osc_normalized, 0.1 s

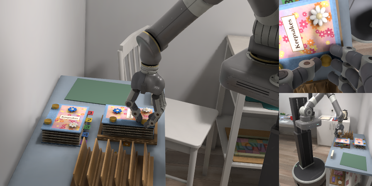R 332 320 95, 0 1 -100, -93 -36 -1, 17, tips 0 -20 175, 30 17 177, 0 20 178, -30 17 177. Base. Camera -428 1441 866, 51 -73 -45, -79 -60 7

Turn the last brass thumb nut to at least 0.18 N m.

[0.000, 0.000, 0.000, 0.000, 0.000, 0.000, 0.97, 0.000, 0.000, 0.000, 0.000, 0.000, 0.000, 0.000, 0.000, 0.000, 0.000, 0.000, 0.000, 0.000, 0.000, 0.000]
